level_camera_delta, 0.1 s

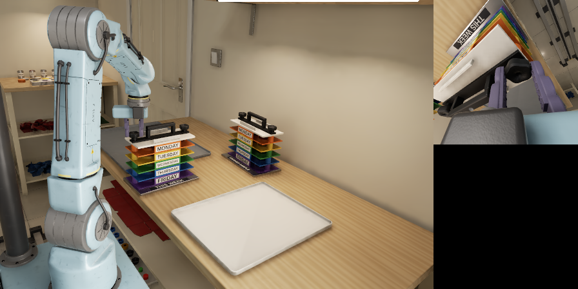R -229 355 993, 0 100 0, -98 0 -18, 31. Base. Camera 546, 2 36 93, 100 -6 0

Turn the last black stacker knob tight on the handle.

R500500495499538500470 B500500500
